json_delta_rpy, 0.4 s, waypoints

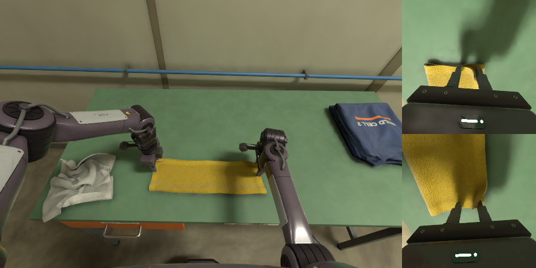R 517 -237 826, 0 0 -100, 100 -5 0, 36. L 537 194 827, -1 0 -100, 100 -5 -1, 36. Base. Head 0 52. Camera 132 0 1559, 61 0 -79, 0 -100 0

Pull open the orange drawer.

{"right": {"position": {"x": 49.8, "y": -0.1, "z": 10.1}, "rotation": {"roll": -0.5, "pitch": -1.1, "yaw": 0.0}}, "left": {"position": {"x": 49.8, "y": -0.5, "z": 8.8}, "rotation": {"roll": -0.1, "pitch": -1.6, "yaw": 0.0}}, "base": {"forward": 0.1, "left": 0.0, "turn_left": 0.0}}
